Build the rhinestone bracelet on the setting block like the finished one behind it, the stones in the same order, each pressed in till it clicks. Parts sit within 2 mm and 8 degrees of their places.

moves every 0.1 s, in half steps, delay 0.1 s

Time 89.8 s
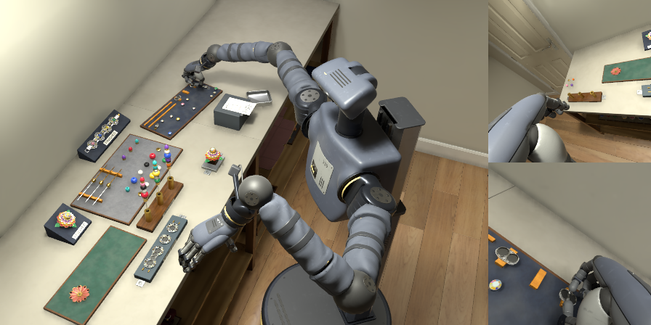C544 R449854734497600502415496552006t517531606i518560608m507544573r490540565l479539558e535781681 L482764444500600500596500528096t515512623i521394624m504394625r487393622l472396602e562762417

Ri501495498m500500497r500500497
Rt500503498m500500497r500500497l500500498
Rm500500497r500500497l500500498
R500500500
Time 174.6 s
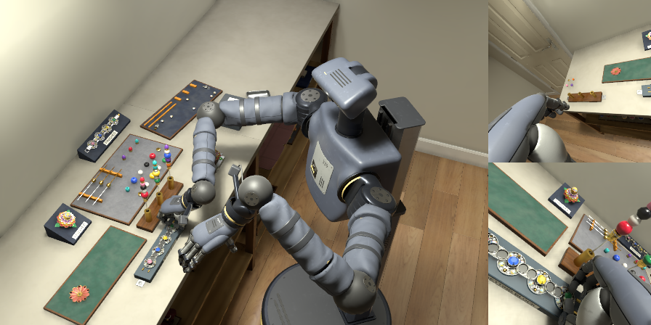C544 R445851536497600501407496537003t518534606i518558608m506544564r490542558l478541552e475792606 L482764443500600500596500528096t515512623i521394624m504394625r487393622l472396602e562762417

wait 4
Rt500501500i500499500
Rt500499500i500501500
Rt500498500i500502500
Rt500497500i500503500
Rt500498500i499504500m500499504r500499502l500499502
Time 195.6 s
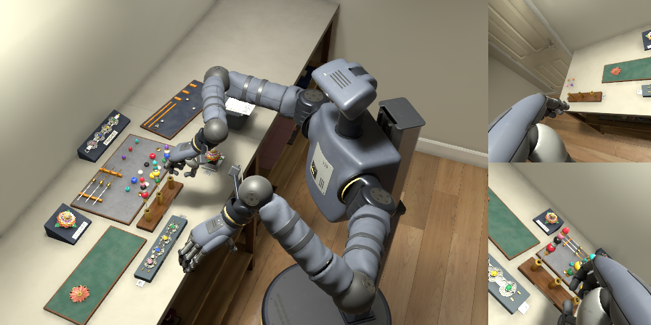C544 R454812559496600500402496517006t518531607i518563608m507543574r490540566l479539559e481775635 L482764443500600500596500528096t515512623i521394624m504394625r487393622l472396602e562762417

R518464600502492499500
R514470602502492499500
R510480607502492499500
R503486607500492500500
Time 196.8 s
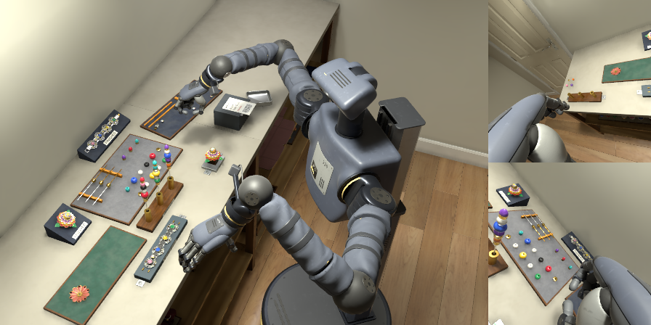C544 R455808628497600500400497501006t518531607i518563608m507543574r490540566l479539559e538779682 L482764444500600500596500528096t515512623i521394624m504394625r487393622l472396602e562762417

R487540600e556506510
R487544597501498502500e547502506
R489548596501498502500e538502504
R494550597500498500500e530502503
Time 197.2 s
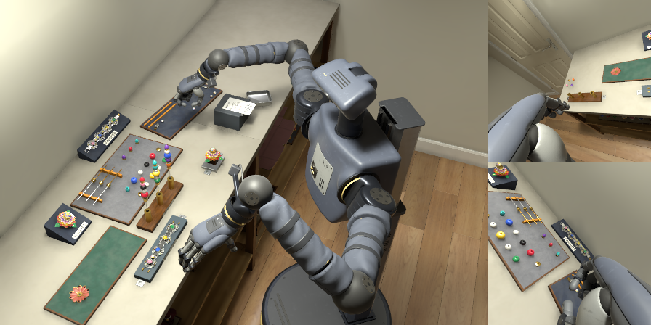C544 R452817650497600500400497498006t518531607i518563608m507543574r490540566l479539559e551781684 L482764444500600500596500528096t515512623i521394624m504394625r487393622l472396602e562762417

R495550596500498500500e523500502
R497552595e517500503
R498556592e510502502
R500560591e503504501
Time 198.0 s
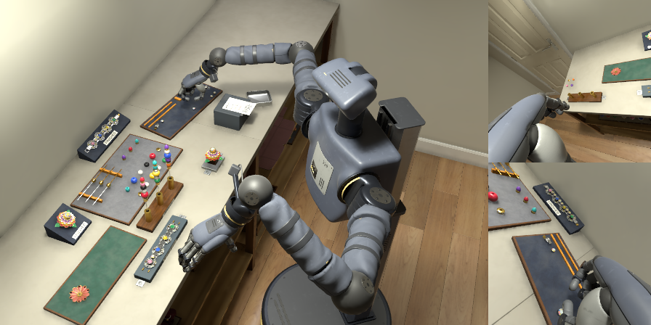C544 R451841689497600499400497496006t518531607i518563608m507543574r490540566l479539559e555782684 L482764444500600500596500528096t515512623i521394624m504394625r487393622l472396602e562763417

R500526513
R502510504
hold
hold
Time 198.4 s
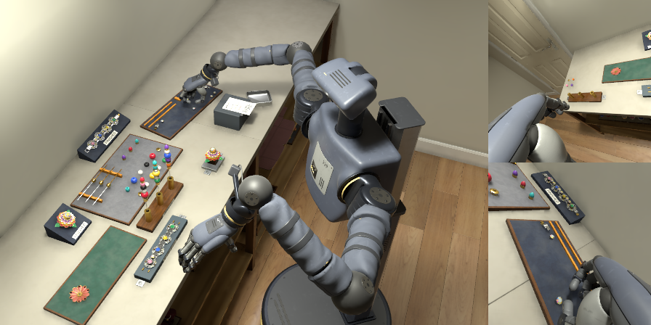C544 R451848694497600500400497496006t518531607i518563608m507543574r490540566l479539559e553782684 L482764444500600500596500528096t515512623i521394624m504394625r487393622l472396602e562763417

hold
hold
R500512500
R500522500
R499526498
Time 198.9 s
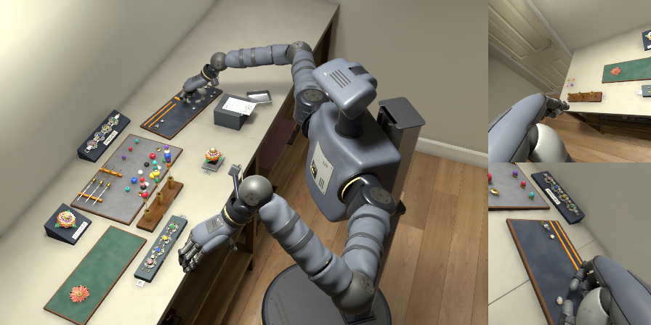C544 R452849694496600500400496496006t518531607i518563608m507543574r490540566l479539559e553782684 L482764444500600500596500528096t515512623i521394624m504394625r487393622l472396602e562763417

R499526498
R500520500
R500512500
hold
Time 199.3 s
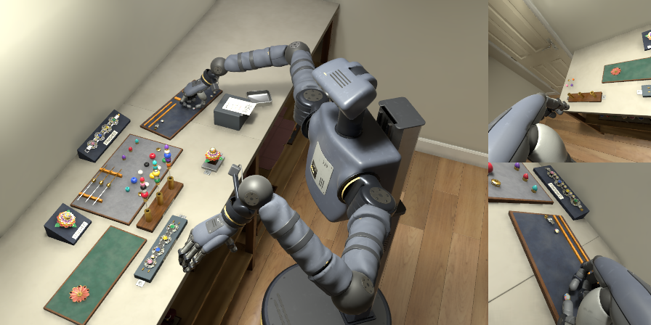C544 R451854694496600500400496496006t518531607i518563608m507543574r490540566l479539559e552783684 L482764444500600500596500528096t515512623i521394624m504394625r487393622l472396602e562763417

R502502499
hold
hold
Rt500504500i500496501
Rt500505500
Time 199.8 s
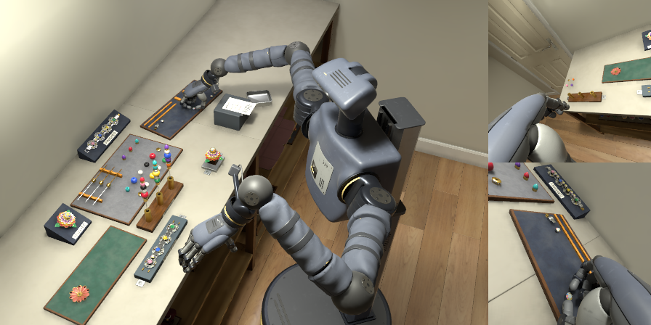C544 R452855693496600500400496496006t518531607i518563608m507543574r490540566l479539559e551783684 L482764444500600500596500528096t515512623i521394624m504394625r487393622l472396602e562763417

Ri501495500
Ri501494500
Rt500498499i500498499
Rt500500498i500497498m500500499r500501498l500500499
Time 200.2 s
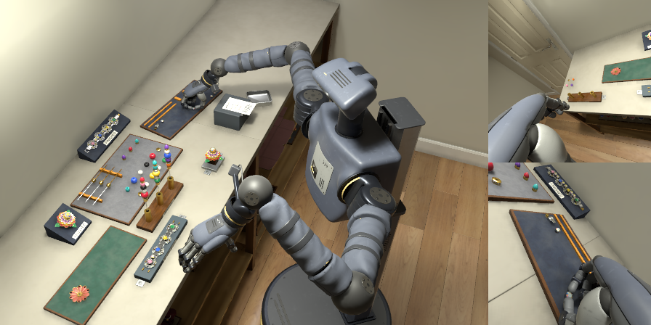C544 R452855693496600500400496496000t518535607i518558609m507543574r490540566l479539559e551783684 L482764444500600500596500528096t515512623i521394624m504394625r487393622l472396602e562763417

Rt500502497i500497497m500500497r500500497l501500497
Rt501504498i501497498r500500497
Rm500500497r500500497l501500497
Rm500500497r500500497
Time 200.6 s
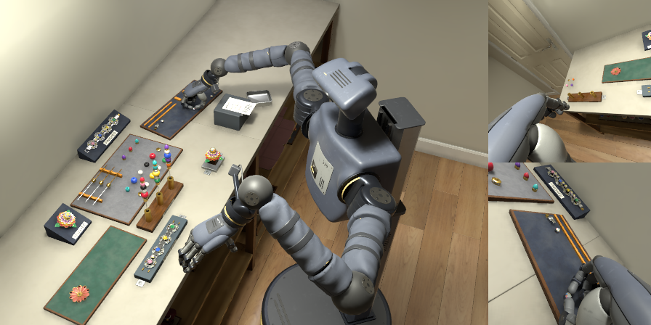C544 R452855693496600500400496496000t518535605i519557607m507543571r490540563l479540557e551783684 L482764444500600500596500528096t515512623i521394624m504394625r487393622l472396602e562763417

Ri500497499m500500497r500500497l500500498
Rm500500497r500501497l500500498
R500496500
R500490500m500500497l500501498
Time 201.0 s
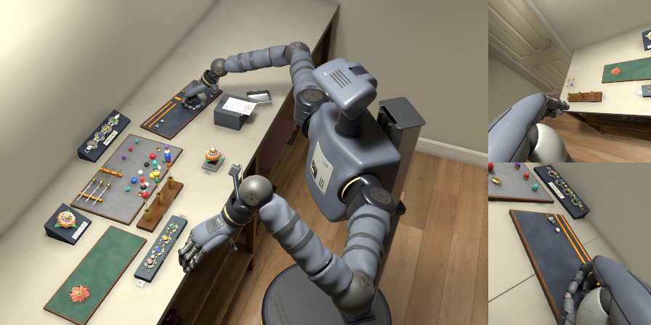C544 R452855693496600500400496496000t518535606i519557607m507543568r490540560l479540554e551783684 L482764444500600500596500528096t515512623i521394624m504394625r487393622l472396602e562763417

R500476496
R500464487t500504499i501496499m500501498r499501499
R499448467
R498438445
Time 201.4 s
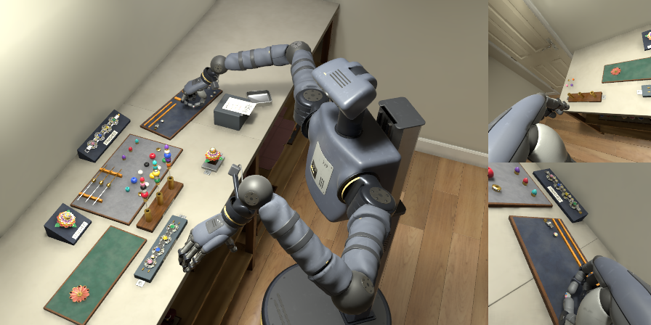C544 R452850692496600500400496496000t518535606i519557608m507544565r490541558l479541553e553782684 L482764444500600500596500528096t515512623i521394624m504394625r487393622l472396602e562763417

R499434429e513500500
R500434418
R502438412500502500500
R503444410
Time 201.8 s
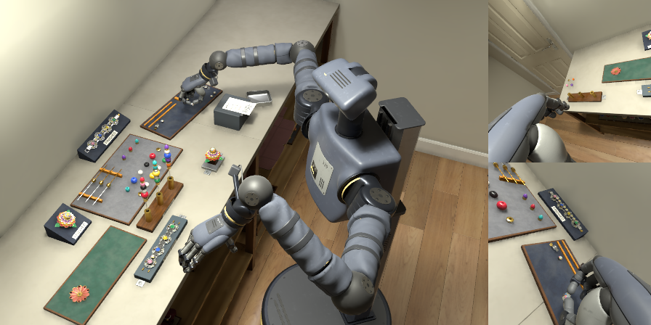C544 R451836678496600500400496496001t518535606i519556609m507544564r490542558l478541552e556781684 L482764443500600500596500528096t515512623i521394624m504394625r487393622l472396602e562763417

R502444408
R504446407497502499500
R507448405
R509450404500502500500e466504499
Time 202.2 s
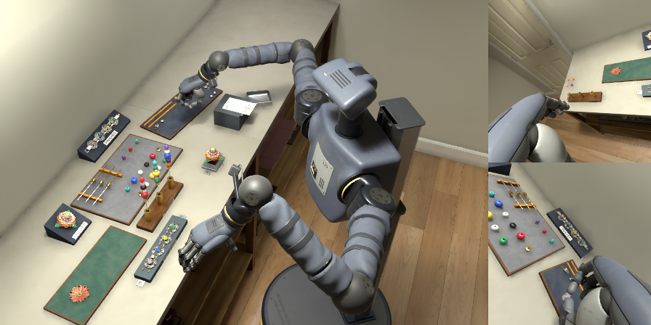C544 R452824658496600500400496498001t518535606i519556609m507544564r490542558l478541552e554780684 L482764444500600500596500528096t515512623i521394624m504394625r487393622l472396602e562763417

R510450406500504500500e456506497 Le504494500
R511450404
R513454403499502498500
R513460403499504498500
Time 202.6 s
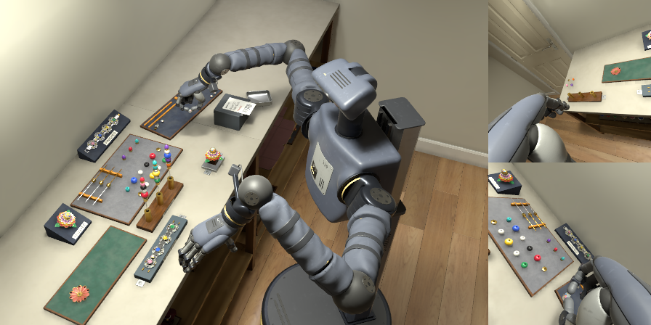C544 R454813637496600500400496500001t518535606i519556609m507544564r490542558l478541552e545780683 L482764444500600500596500528096t515512623i521394624m504394625r487393622l472396602e562762417

R512464401500504500500
R510468397500504500500
R509474395499506498500
R506482395499506498500e397480448
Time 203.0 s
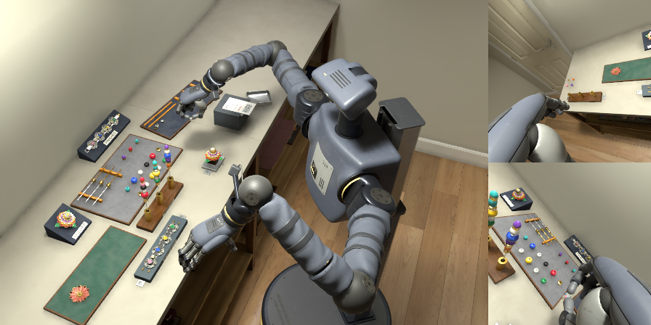C544 R457804615496600500400496503001t518535606i519556609m507544564r490542558l478541552e527779679 L482764444500600500596500528096t515512623i521394624m504394625r487393622l472396602e562762417

R503492392500506500500e397476439
R499498394500506500500e397482426
R497508393499508498500e400486413
R491516395500508500500
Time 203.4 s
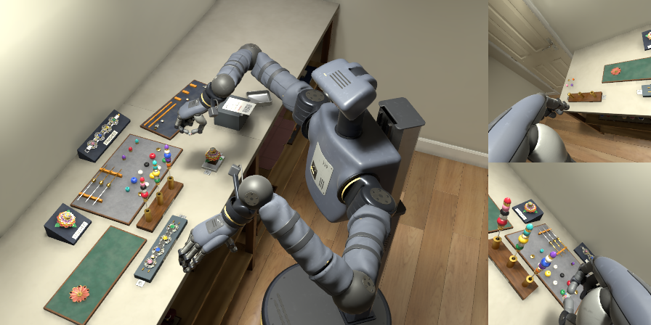C544 R458802591496600500400496508001t518535606i519556609m507544564r490542558l478541552e505775665 L482764444500600500596500528096t515512623i521394624m504394625r487393622l472396602e562762417

R487524395500508500500
R483530397498508501500
R480534401498510501500
R479538403500510500500e451492399
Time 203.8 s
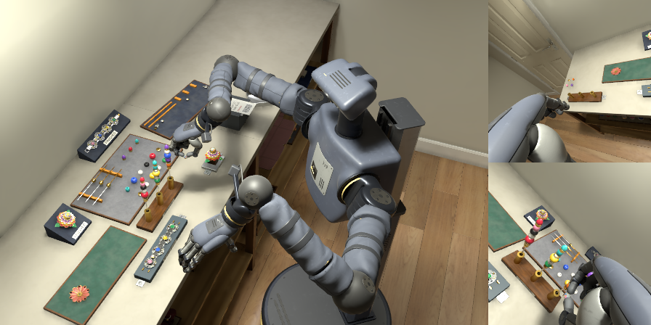C544 R455807568497600500401497515001t518535606i519556609m507544564r490542558l478541552e486774644 L482764443500600500596500528096t515512623i521394624m504394625r487393622l472396602e562762417

R475542403500510500500e461484401
R472542407499510503500e469496404
R470546410500510500500
R468548411500510500500
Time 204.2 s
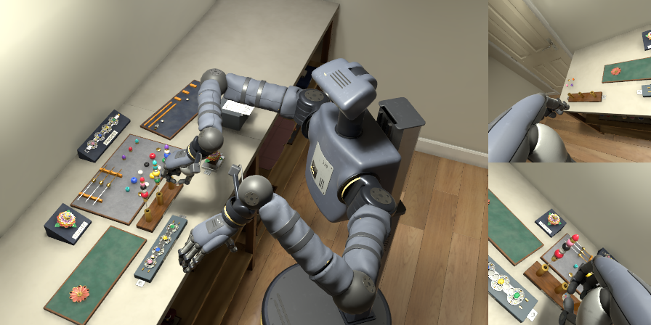C544 R450816547497600501403496523001t518535606i519556609m507544564r490542558l478541552e477773622 L482764443500600500596500528096t515512623i521394624m504394625r487393622l472396602e562762417

R466552412498510501500
R465554415498510501500
R464556417498510501500
R465558419498510501500
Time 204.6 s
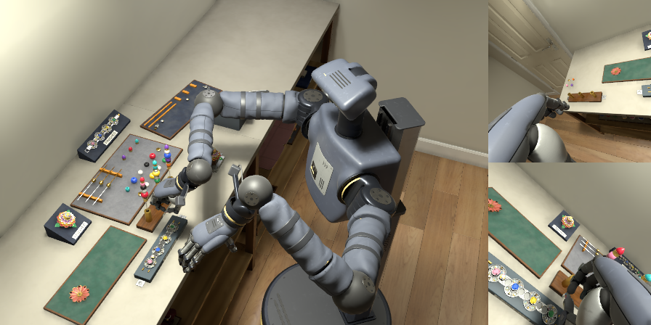C544 R442827528497600501405497530000t518535606i519556609m507544564r490542558l478541552e474779600 L482764443500600500596500528096t515512623i521394624m504394625r487393622l472396602e562762417

R468560429501508502500e513528413
R472558442501506502500e516522428
R482546462498504501500
R490534480
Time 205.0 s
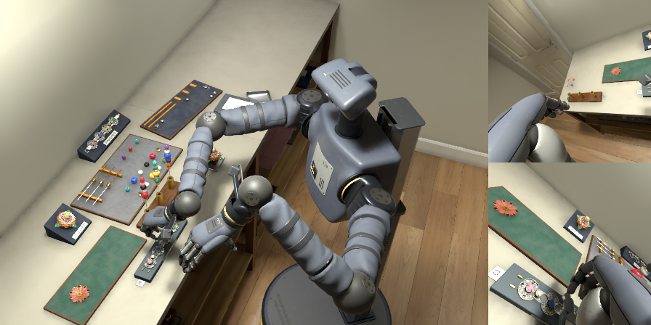C544 R436840512497600502407496536000t518535606i519556609m507544564r490542558l478541552e477785581 L482764443500600500596500528096t515512623i521394624m504394625r487393622l472396602e562762417

R495518494t501503499i500497498r500501500
Rt501502499i500498498m500500502r500500501l500500501
hold
Rm500500503r500500502l501500502
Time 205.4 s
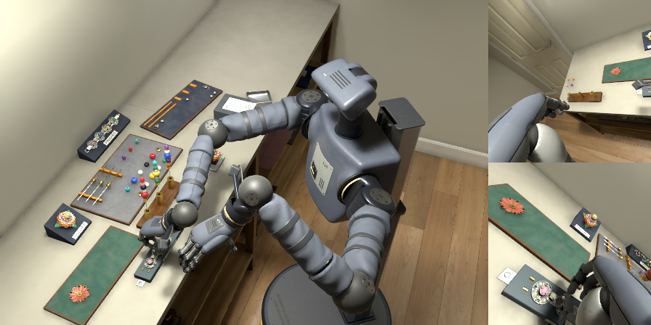C544 R434845509497600501407497537001t518535606i519556608m507544565r490542558l478541553e478788577 L482764444500600500596500528096t515512623i521394624m504394625r487393622l472396602e562762417

R501502502
R501510502
R501518502
R500522500
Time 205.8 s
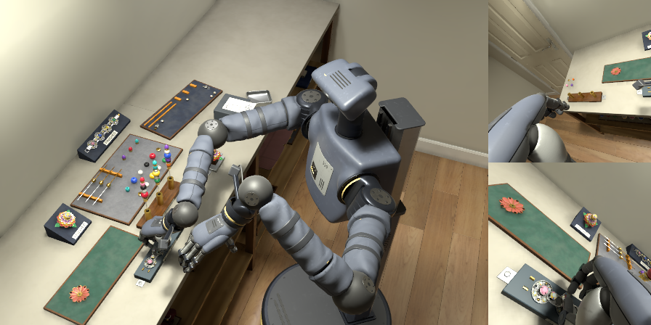C544 R434846509497600501407497537001t519535606i519556608m507544567r490542560l479541554e478788578 L482764443500600500596500528096t515512623i521394624m504394625r487393622l472396602e562762417

R500522500
R500516500
R500510500
hold
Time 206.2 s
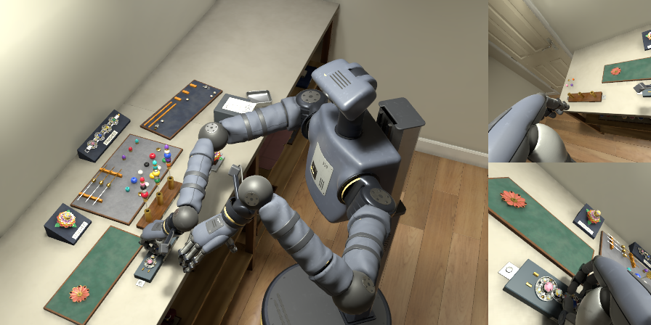C544 R434850509497600501407497537001t519535606i519556608m507544567r490542560l479541555e478791577 L482764443500600500596500528096t515512623i521394624m504394625r487393622l472396602e562762417

hold
hold
Rt500501500i500499500
Rt500499500i500499500
Rt500498500i500502500
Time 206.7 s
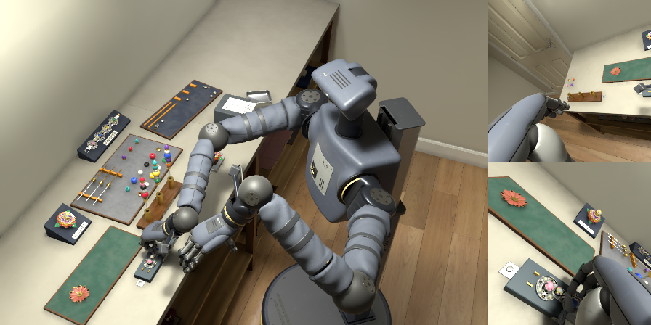C544 R434850509497600501407497537001t519535606i519557608m507544567r490542560l479541555e478791577 L482764443500600500596500528096t515512623i521394624m504394625r487393622l472396602e562762417

Rt500497501i500503500
Rt500498500i500504500m500500501r500500501l500500501
Rt499500500m500499504r500499503l500500502
R500496500i499502500m500499505r500498503
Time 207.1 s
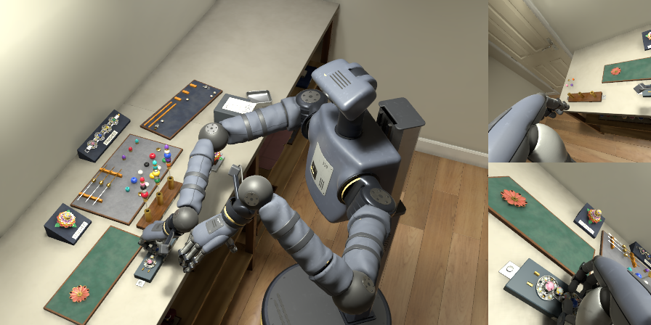C544 R434851509497600501407497537005t518532607i519560608m507544568r490542561l479541555e478791577 L482764443500600500596500528096t515512623i521394624m504394625r487393622l472396602e562762417

R501490502m500500504r500498503l500500502
R501488502m500500503r500500502
Rr500500502l500500502
R500498500r500500502
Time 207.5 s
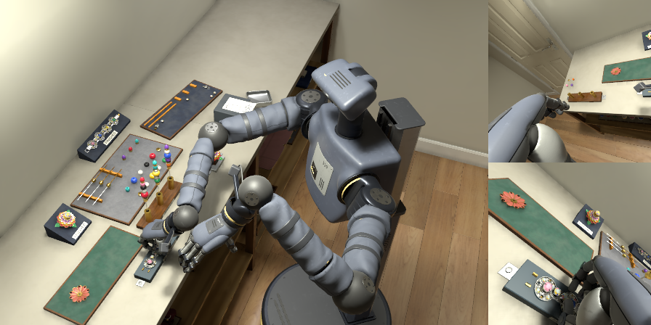C544 R434849509497600501407497537004t518533607i518561608m507543573r490540564l478541557e478790578 L482764443500600500596500528096t515512623i521394624m504394625r487393622l472396602e562762417

Rl500499501
hold
Rt500505500i501495500l501499501
hold
Ri501495500
Ri500495500
